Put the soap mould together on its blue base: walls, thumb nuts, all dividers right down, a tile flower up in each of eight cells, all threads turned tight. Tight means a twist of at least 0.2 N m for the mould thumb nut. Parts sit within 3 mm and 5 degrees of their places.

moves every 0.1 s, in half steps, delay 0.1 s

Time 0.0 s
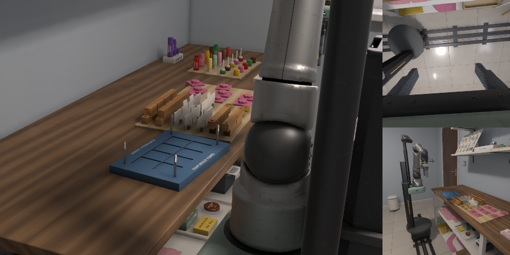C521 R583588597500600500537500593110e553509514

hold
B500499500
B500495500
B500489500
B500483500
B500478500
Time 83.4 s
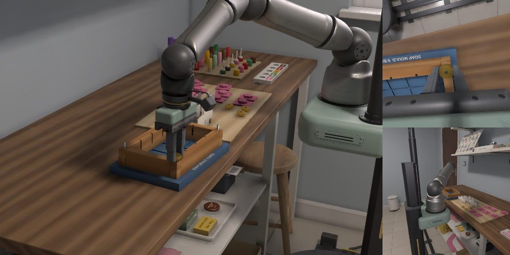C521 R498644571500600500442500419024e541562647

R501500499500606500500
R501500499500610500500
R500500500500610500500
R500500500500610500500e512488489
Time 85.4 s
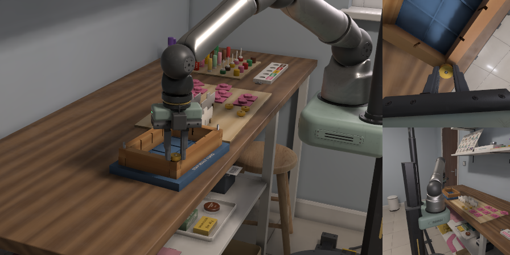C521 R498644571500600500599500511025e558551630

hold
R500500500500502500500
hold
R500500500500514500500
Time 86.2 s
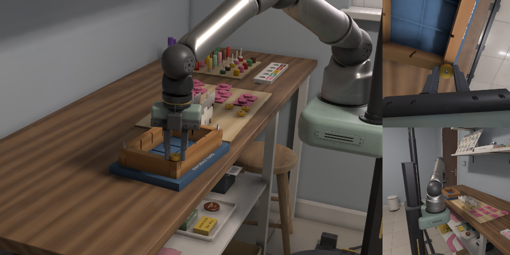C521 R498644571500600500599500486026e559551628

hold
R500500500500502500512
hold
hold
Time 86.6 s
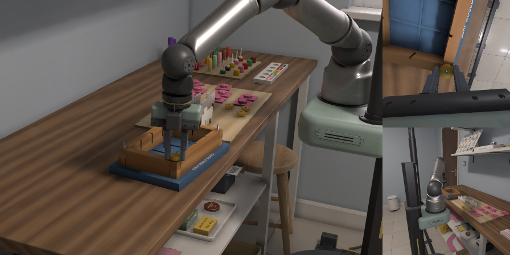C521 R498644571500600500599500485038e559551628

hold
hold
hold
R500478500
R500458500
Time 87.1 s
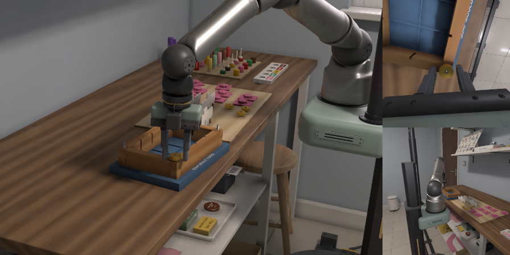C521 R498642571500600500599500484038e560550629

R500456500
R500468500
R500484500
hold
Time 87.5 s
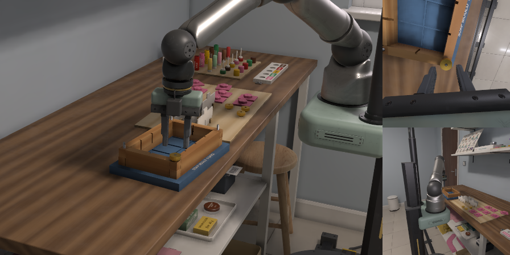C521 R498635571500600500599500484038e561548630

hold
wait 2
B500504500
B500511500
B500518500
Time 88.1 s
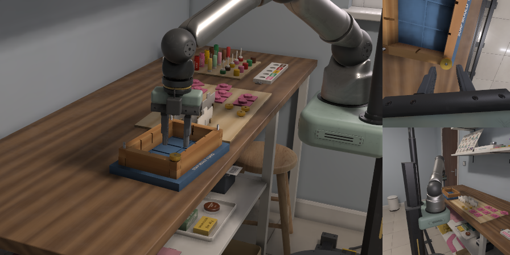C521 R498635570500600500599500484038e560548628

R500500500 B500525500
B500532500
B499539500
B499545500
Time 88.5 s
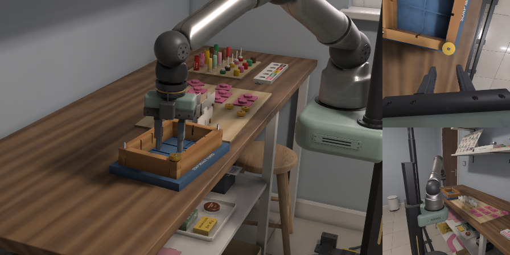C521 R493635559500600500599500484038e555548615

B500550500
B500555500
B499559500
B499563500
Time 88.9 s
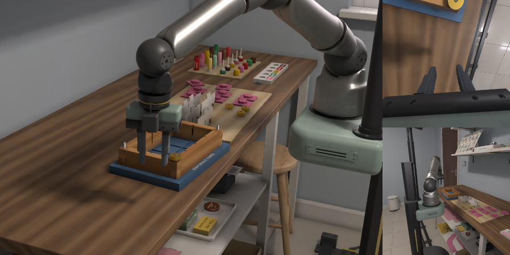C521 R484635537500600500599500484038e546548592

B500565500
B500568501
B499569501
B499570500
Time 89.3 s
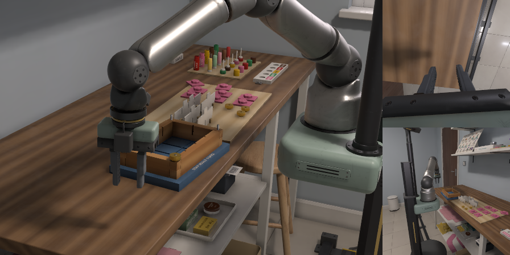C521 R474635510500600500599500485038e535548564

B500570500
B500569500
B499567500
B499564500
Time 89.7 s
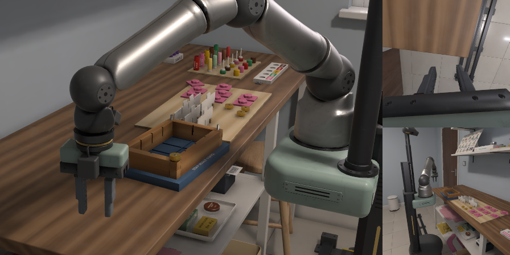C521 R462635481500600500599500485038e524548535

B500561500
B500557500
B500553500
B500548500
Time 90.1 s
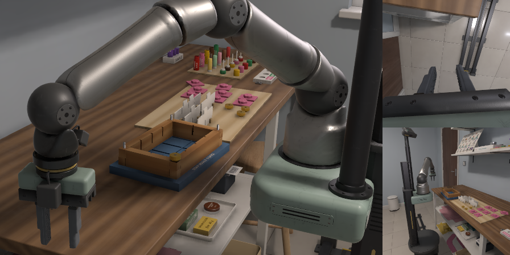C521 R452635455500600500599500485038e514548511

B499542500
B499535500
B500529500
B500523500
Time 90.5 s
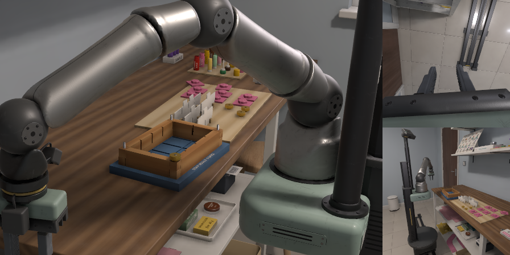C521 R446635439500600500599500485038e508548496

B500515500
B500507500
hold
hold
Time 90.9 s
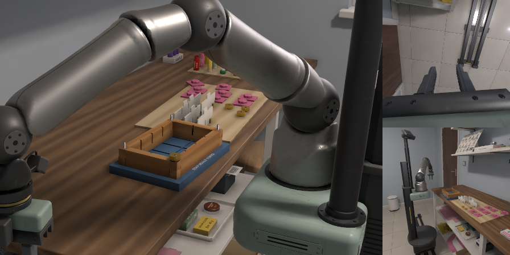C521 R444635434500600500599500485038e506548492

hold
hold
hold
R511500529500494500500
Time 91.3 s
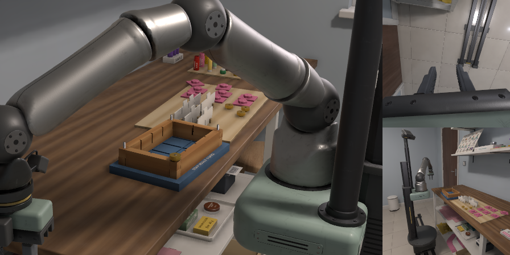C521 R444635434500600500599500485038e507548492

R524500560500488500500
R536498590500482500500
R542500606500478500504
R545500614500476500500
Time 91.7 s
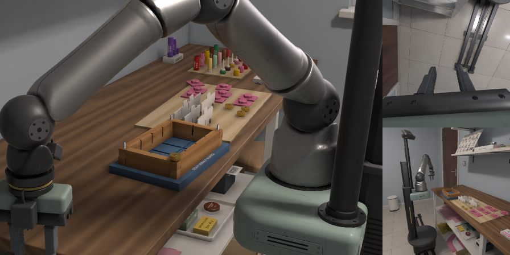C521 R451635452499600500600501498042e512533504

R546500616501476499500
R546500616501476499500
R545498617501476499500
R545500617501476499500
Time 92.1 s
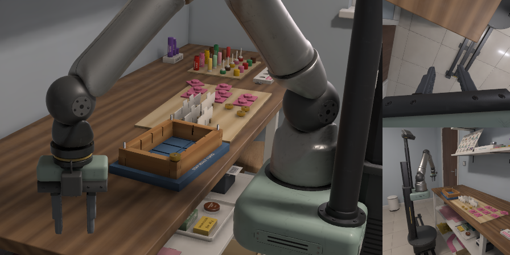C521 R461635478499600500599501516042e520520519

R545500614501476499500
R546500616501476499500
R546500616500476500500
R545500614500476500500
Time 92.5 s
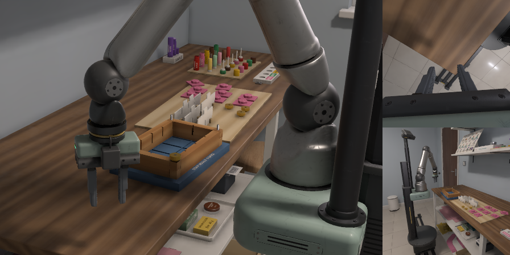C521 R471635504499600500594501535042e529512532

R545500614501476499500
R544500616501476499500
R545500617501476499500
R545500614501476499500
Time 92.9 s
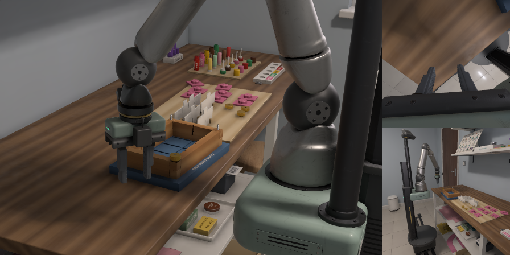C521 R482635530499600500586500551042e539507542

R545500614501476499500
R544500616500476500500
R545500617500476500500
R546500616501476499500
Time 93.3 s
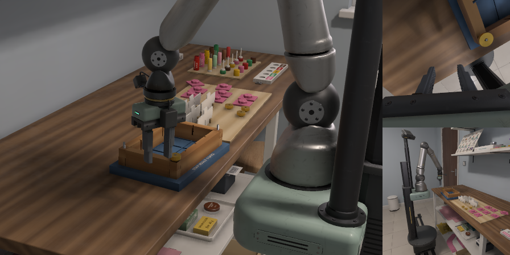C521 R492635556499600499575501566042e547505548

R545500614501476499500
R544498616501476499500
R545500617501476499500
R544500616501474499500
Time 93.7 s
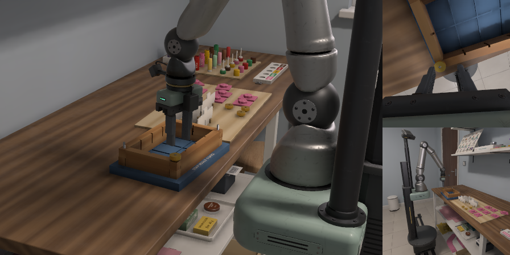C521 R502635582500600499562500579042e550505554

R544500616501474499500
R545500617501476501500
R545500617501476501500
R545500617501476499500
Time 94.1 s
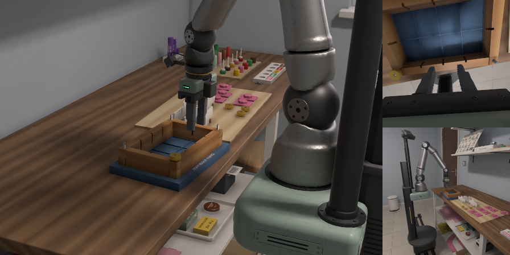C521 R512635607499600499546501589042e549507563

R544500616501476499500
R544500616501474499500
R545500617501474499500
R545500617500476500500
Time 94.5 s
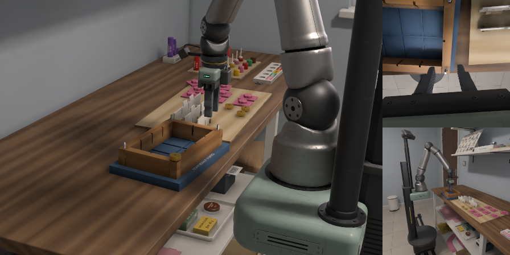C521 R522635634500600500528500596042e547511577

R545500614501476501500
R545500614503476500500e515530571
R544500616501476499500
R545502617500476500500
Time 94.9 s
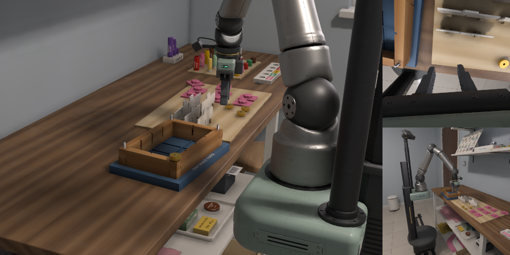C521 R533635660500600500509500600042e550518593

R545504614501476501500
R544508613503478500500
R540518606501478499500
R532538586500482500500
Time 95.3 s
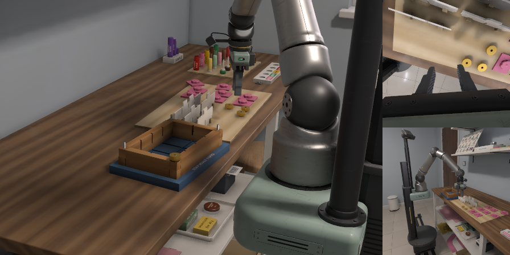C521 R543637684500600499491501600042e554530609

R525550562501488501500
R512546533503494500500
R504536513
R499520501
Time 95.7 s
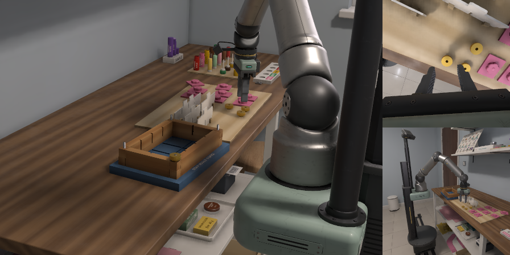C521 R546647693500600500486500599042e556539618

hold
hold
R500500500
R500504500
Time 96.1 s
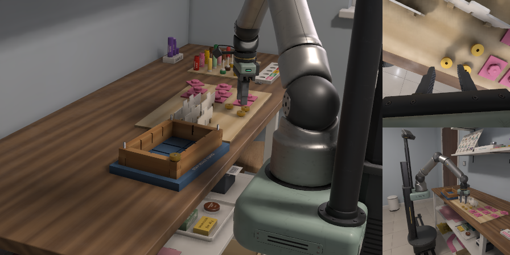C521 R546648693500600500486500599042e556539618

R500526500
R500546500
R500548500500498500500
R500536500
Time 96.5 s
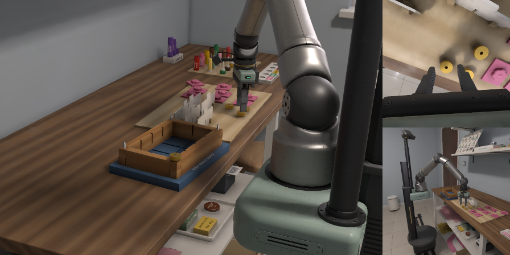C521 R546656693500600500485500599042e555543621

R500520500
R500508500
hold
R500500500500500500460
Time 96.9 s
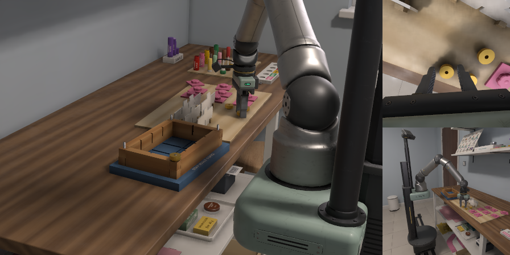C521 R546658693500600500485500599042e555544622

R500500500500500500460
R500500500500500500470
hold
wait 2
R500474500
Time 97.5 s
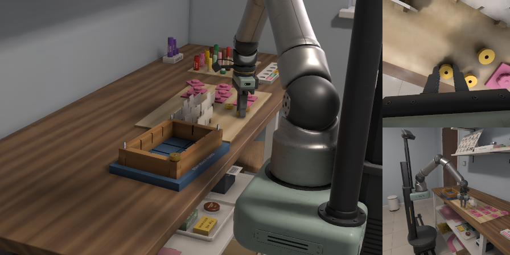C521 R546658693500600500485500599024e555544622

R500444500
R500416500
R496400496500496500500
R477412467500478500500
